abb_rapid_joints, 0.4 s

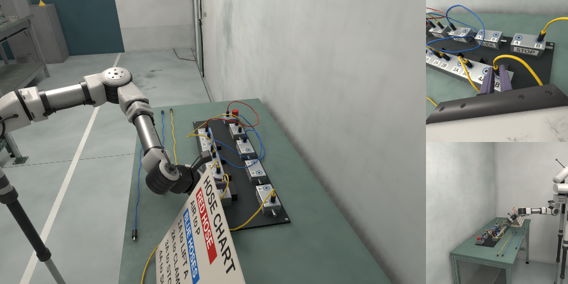R joints -26 93 109 106 146 91 -115, 842 -119 78, 75 35 -56, 43 -90 1, 12. Torso joints 687. Base. Camera 682 -739 648, 18 82 -55, 97 -23 -2
MoveAbsJ [-26.2,93.1,109.4,105.7,145.5,90.5,-115.0], vmax, fine, tool0;
g_MoveTo 12.4;
Set_torso [686.9];
Set_base [0.0,0.0,0.0];

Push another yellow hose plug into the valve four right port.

MoveAbsJ [-25.8,92.2,110.2,105.0,146.5,90.2,-115.5], vmax, fine, tool0;
g_MoveTo 0.0;
Set_base [0.0,0.1,0.0];
